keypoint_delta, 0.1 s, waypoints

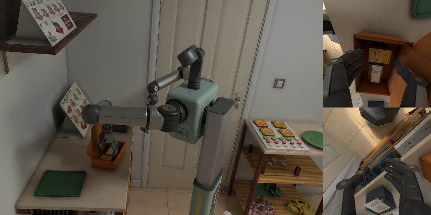R -17 1017 1708, -9 100 -3, -61 -8 -79, 34, tips 0 -26 145, 23 25 147, 0 25 147, -23 25 147. L -251 1027 1421, 1 100 2, -99 1 12, 75, tips 0 50 145, 23 -42 147, 0 -42 147, -23 -42 147. Base. Camera 1972, 4 44 90, 100 -8 0

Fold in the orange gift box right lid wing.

R500500498497499498502500505t500500500i500500500m500500500r500499500 L495452457552505500492487563t500485500i500514500m500515500r500514500 B500501499
